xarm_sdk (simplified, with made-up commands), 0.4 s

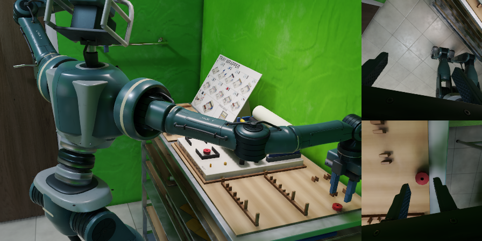R 358 -707 65, 0 0 -100, -34 -94 0, 40. L 356 412 328, 0 0 -100, 0 -100 0, 110. Base. Camera -633 -933 640, 71 60 -37, 66 -75 3
right.set_servo_cartesian([357.7, -707.2, 64.6, -179.8, 0.1, -20.2])
right.set_gripper_position(308)
left.set_servo_cartesian([356.5, 411.9, 327.7, 180.0, 0.0, 0.0])
left.set_gripper_position(850)
base.move(0.0, 0.0, 0.0)

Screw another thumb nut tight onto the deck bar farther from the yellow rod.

right.set_servo_cartesian([355.8, -706.7, 31.3, -180.2, -0.1, -20.2])
left.set_servo_cartesian([356.4, 412.0, 327.8, 180.0, 0.0, 0.0])
base.move(0.0, 0.1, 0.0)
